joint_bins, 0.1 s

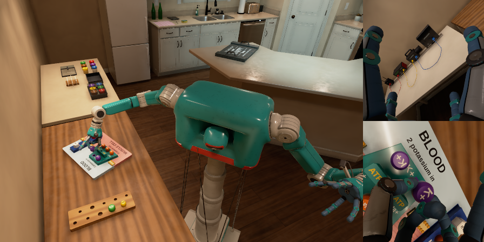R joints -36 52 37 94 75 -66 59, 222 -688 953, 45 0 -89, 0 -100 0, 26, tips 0 -20 123, 94 0 110, 0 19 123, 17 0 79. L joints -14 37 61 123 -63 82 -129, 289 462 1253, 75 -65 -14, -66 -75 -3, 126, tips 0 73 123, 73 0 123, 0 -73 123, -73 0 123. Torso joints 584. Base. Camera 962 237 1904, -74 -35 -57, -45 89 3

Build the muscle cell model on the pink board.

129 128 127 127 128 128 128 22 128 128 128 128 128 128 128 128 128 128 128 128 128 128 128 128 128 128 128 255 128 128 128 128 128 128 128 128 128 128 128 128 128 128 128 128
